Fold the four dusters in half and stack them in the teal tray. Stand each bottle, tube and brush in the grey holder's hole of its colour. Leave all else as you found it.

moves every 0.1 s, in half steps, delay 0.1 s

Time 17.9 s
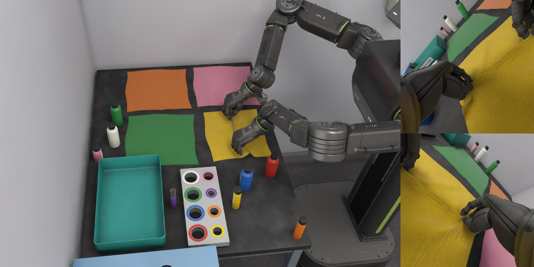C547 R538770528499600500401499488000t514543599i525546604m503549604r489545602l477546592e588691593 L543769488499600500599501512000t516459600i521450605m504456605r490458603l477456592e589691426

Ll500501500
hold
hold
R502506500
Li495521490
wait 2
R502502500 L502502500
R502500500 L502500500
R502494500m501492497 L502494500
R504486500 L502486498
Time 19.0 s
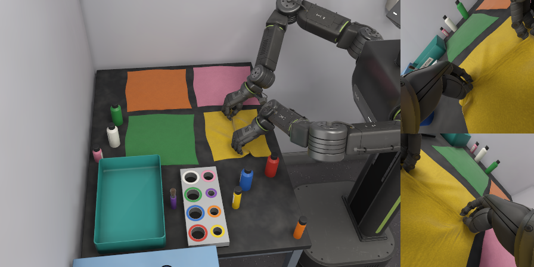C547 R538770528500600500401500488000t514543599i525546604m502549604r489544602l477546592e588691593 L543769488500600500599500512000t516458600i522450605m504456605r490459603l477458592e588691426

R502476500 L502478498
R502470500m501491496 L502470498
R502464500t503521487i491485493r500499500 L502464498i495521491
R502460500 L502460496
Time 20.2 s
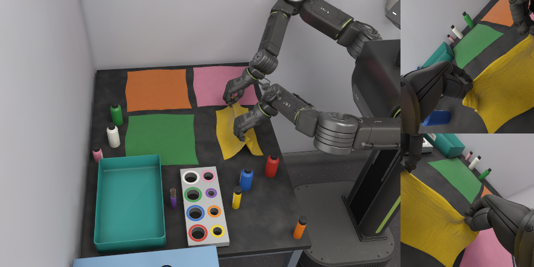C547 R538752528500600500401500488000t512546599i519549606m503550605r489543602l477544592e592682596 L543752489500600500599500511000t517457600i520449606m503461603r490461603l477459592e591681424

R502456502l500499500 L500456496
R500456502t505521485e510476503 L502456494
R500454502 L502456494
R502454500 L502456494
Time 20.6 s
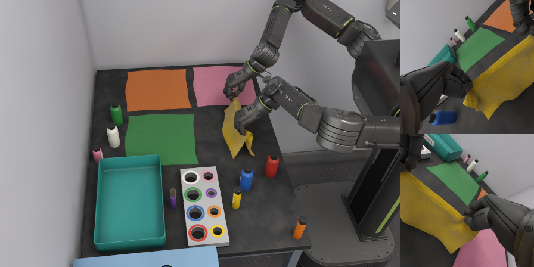C547 R538745528501600500401501488000t512546599i520549606m503550605r489542602l477543592e593679597 L543744489500600500599500511000t517457600i518448606m504461604r490461603l477460592e592677423

R502458500 L500460494e510474499
R502462502 L500464496e512468503
R502468502 L500470496e512466507
R502474502 L502476496e510472505
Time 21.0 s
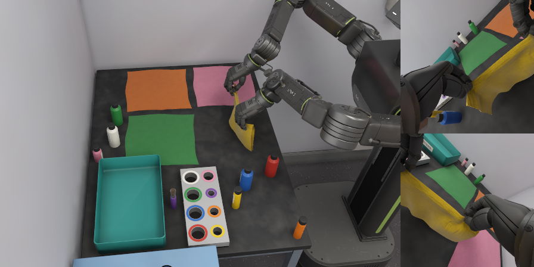C547 R538738528501600500401501488000t512546599i520549606m503550605r489542602l477543592e595676597 L542737488500600500599500511000t517457600i518448606m504462604r490461603l477460592e594673423

R502482502 L502482494e506482502
R502488502 L502488494e504492500
Le502498498
hold
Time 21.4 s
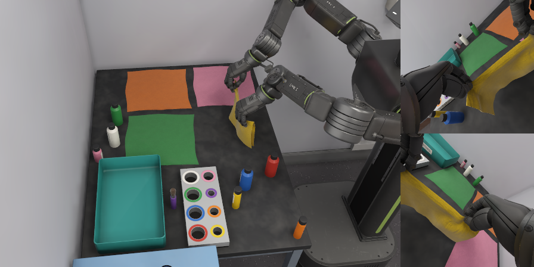C547 R538734528501600500401501488000t512546599i520549606m503550605r489542602l477543592e596674597 L542734489500600500599500511000t517457600i518448606m504462604r490461603l477460592e596669424

hold
hold
hold
hold
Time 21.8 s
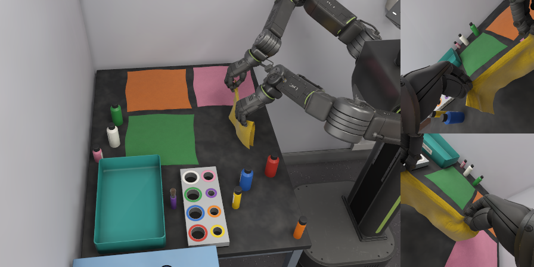C547 R538734528501600500401501488000t512546599i520549606m503550605r489542602l477543592e596674597 L542734489500600500599500511000t517457600i518448606m504462604r490461603l477460592e596669424

hold
hold
hold
hold
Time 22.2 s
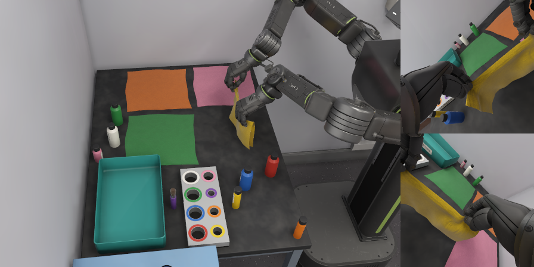C547 R538734528501600500401501488000t512546599i520549606m503550605r489542602l477543592e596674597 L542734489500600500599500511000t517457600i518448606m504462604r490461603l477460592e596669424

R500494500 L502494494
R500490498 L502490494
R500482496 L502482492
R502474494 L501476488
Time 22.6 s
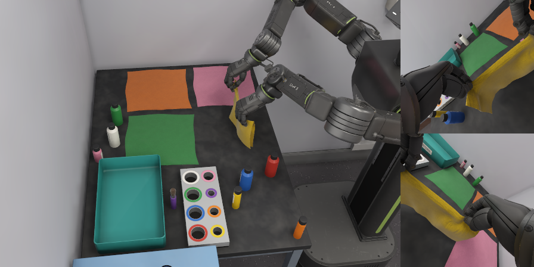C547 R538734528501600500401501488000t512546599i520549606m503550605r489542602l477543592e596674597 L542733488500600500599500511000t517457600i518448606m504462604r490461603l477460592e596668424

R502464492 L501466486
R503456488 L501458482
R501448484 L503450478e521468489
R501442478500500502500 L503444474500498498500e529456489
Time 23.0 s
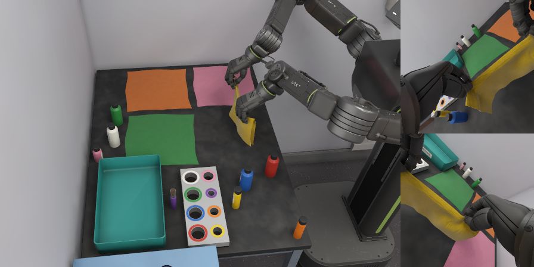C547 R538728526501600500401501488000t512546599i520549606m503550605r489542602l477543592e596672596 L542728487500600500599500511000t517457600i518448606m504462604r490461603l477460592e597666422

R501438472 L502440470e531458488
R504440470 L502442466e527470479
R502448466 L500448462
R502458464 L500458460
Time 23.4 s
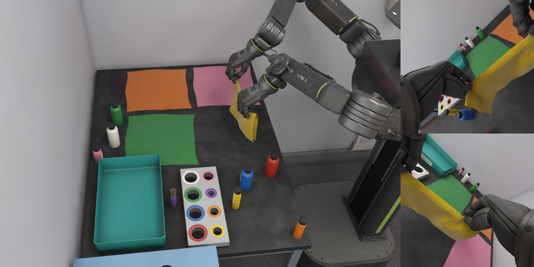C547 R538720523500600500401500488000t512546599i520549606m503550605r489542602l477543592e596667593 L542720484501600500599499512000t517457600i518448606m504462604r490461603l477460592e602659420

R500468460 L500470458
R500476458 L502478456
R500482454 L503484452
R503486452 L503486450
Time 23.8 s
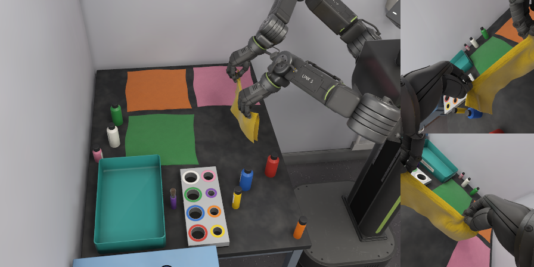C547 R538713515500600500401500488000t512546599i520549606m503550605r489542602l477543592e594663587 L542713476501600500599499512000t516457600i518448606m504462604r490461603l477460592e606658414

R503486450e486482453 L501488446
R501488446 L501488444
R501488442 L501488440e526504461
R501488440 L501488436e528504459
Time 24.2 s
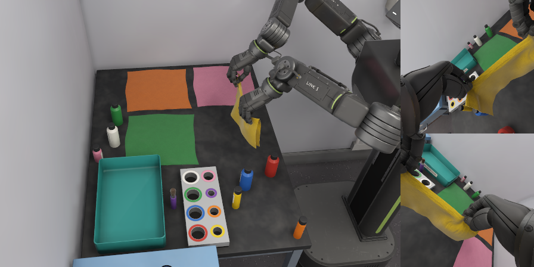C547 R537711506500600500401500488000t512546599i520549606m503550605r489542602l477543592e591660579 L542711468501600500599499512000t516457600i518448606m504462604r490461603l477460592e609659408

R501490438 L501490434
R501490434e491480435 L502492432
R502492432e496476428 L502494428
R502492430e496480428 L500494426
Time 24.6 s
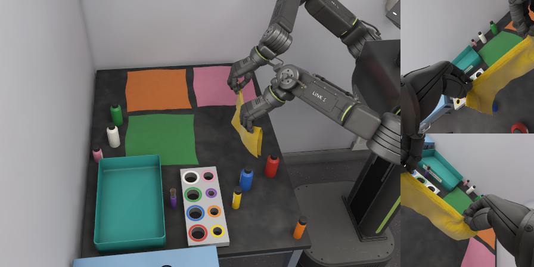C547 R537709495500600500401500488000t512546599i520549606m503550605r489542602l477543592e589658569 L542709457501600501599499512000t516457600i518448606m504462604r490461603l477460592e614660400

R502494430e492492429 L502494426
R500494432e491500433 L500494428
R499496438 L501496434
R501498446 L501498442
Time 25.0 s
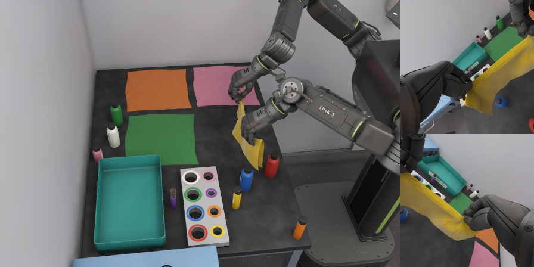C547 R537708483500600500401500488000t512546599i520549606m503550605r489542602l477543592e588655557 L542708444501600501599499512000t516457600i518448606m504462604r490461603l477460592e619663393

R502498456 L503498452
R502498466 L502498462
R501498476 L501498474
R501498486 L501498484
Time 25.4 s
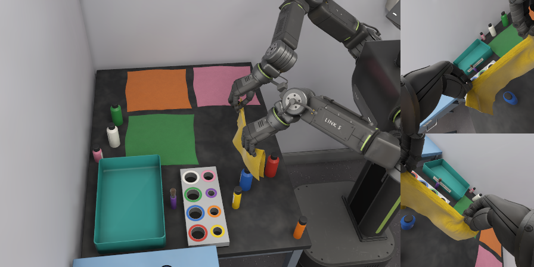C547 R537708474500600500401500488000t512546599i520549606m503550605r489542602l477543592e587656548 L542708435501600501599499512000t516457600i518448606m504462604r490461603l477460592e623666388

L501498490
hold
hold
hold
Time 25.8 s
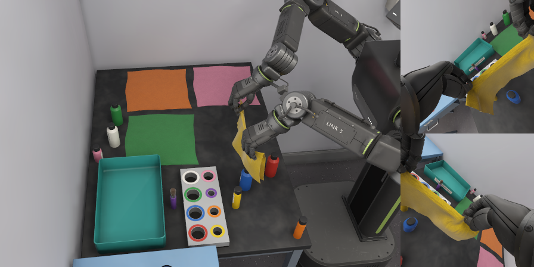C547 R537708472500600500401500488000t512546599i520549606m503550605r489542602l477543592e587657546 L541708432501600500599499512000t516457600i518448606m504462604r490461603l477460592e624667387

hold
hold
hold
hold
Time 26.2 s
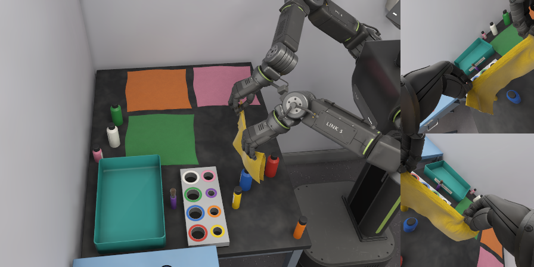C547 R537708472500600500401500488000t512546599i520549606m503550605r489542602l477543592e587657546 L541708432501600500599499512000t517457600i518448606m504462604r490461603l477460592e624667387

hold
B502500500
B508502500
B517504500
B526505500
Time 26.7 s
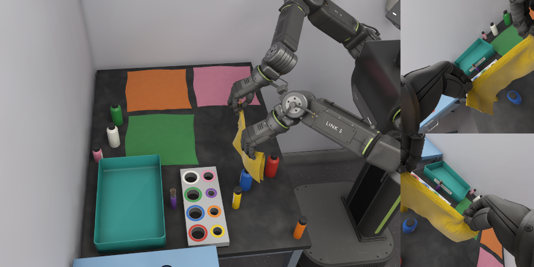C547 R535708471500600500401500488000t512546599i520549606m503550605r489542602l477543592e586657546 L540708432500600500599500512000t517457600i518448606m504462604r490461603l477460592e623667387

B535507500
L498502500 B542508500
B547510500
B551510501
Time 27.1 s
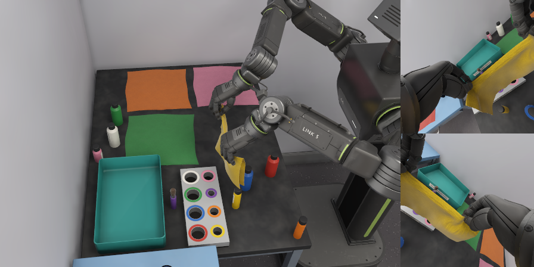C547 R520708466500600500401500488000t512546599i520549606m503550605r489542602l477543592e572657541 L524708427501600500599499512000t517457600i518448606m504462604r490461603l477460592e609667383

B554511501
B557511500
R502498504 B557512500
B556512500
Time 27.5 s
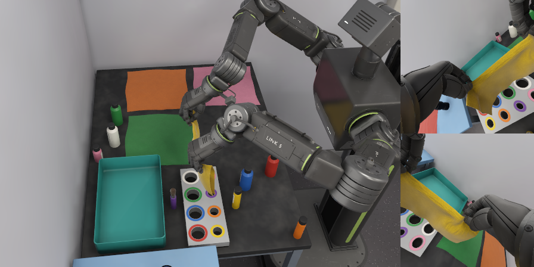C547 R497708459500600500401500488000t512546599i520549606m503550605r489542602l477543592e551657534 L502708420501600500599499512000t517457600i518448606m504462604r490461603l477460592e588667376

B554511500
B551510500
B545509501
B538508501
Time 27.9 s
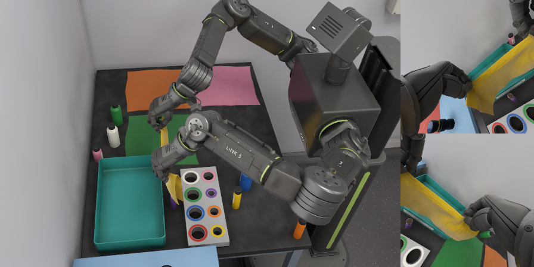C547 R476708451500600500401500488000t512546599i520549606m503550605r489542602l477543592e528657527 L480708412501600500599499512000t516457600i518448606m504462604r490461603l477460592e566667368

B531506500
B524505500
B515503500
B507501500
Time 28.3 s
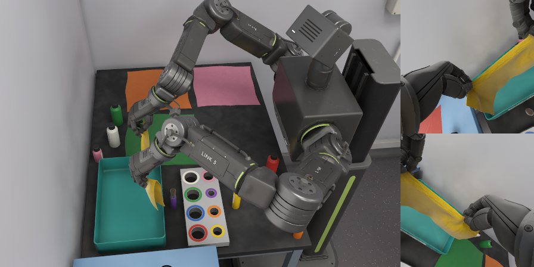C547 R464708447500600500401500488000t512546599i520549606m503550605r489542602l477543592e515656523 L469708408501600500599499512000t516457600i518448606m504462604r490461603l477460592e553667364

hold
hold
hold
hold
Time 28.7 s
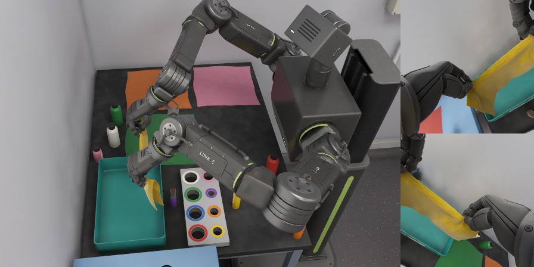C547 R464708447500600500401500488000t512546599i520549606m503550605r489542602l477543592e513656522 L468708408501600500599499512000t516457600i518448606m504462604r490461603l477460592e551667363

hold
hold
hold
R504498502 L504498502
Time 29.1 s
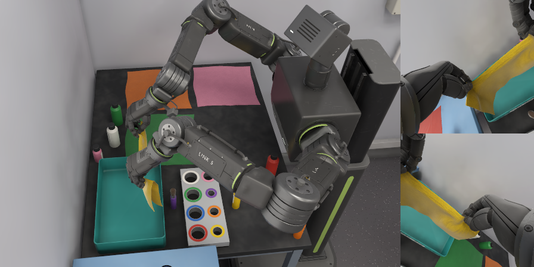C547 R463708447500600500401500488000t512546599i520549606m503550605r489542602l477543592e513657522 L468708408501600500599499512000t516457600i518448606m504462604r490461603l477460592e551667363

R502498502 L502498502
hold
hold
hold
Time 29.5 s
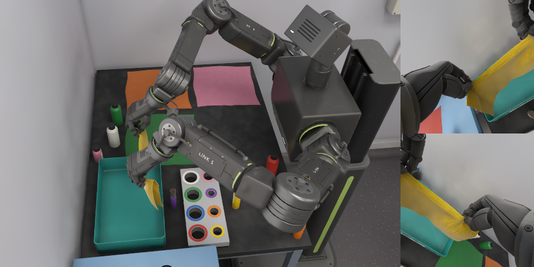C547 R463708447500600500401500488000t512546599i520549606m503550605r489542602l477543592e513657522 L468708408501600500599499512000t516457600i518448606m504462604r490461603l477460592e551667363

hold
hold
hold
hold
